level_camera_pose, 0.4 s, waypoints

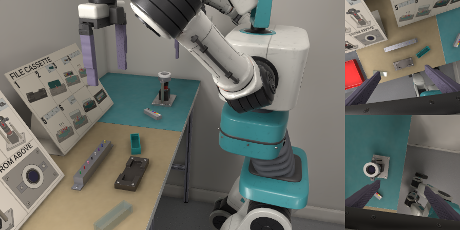R 95 321 1198, 0 100 0, 98 0 -20, 128. L -158 235 713, 0 100 0, 35 0 94, 128. Base. Camera 1404, 1 44 90, 100 -2 0
R524580550500600500598500480128 L461559428500600500535500594128 B500500500

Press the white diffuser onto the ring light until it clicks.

done
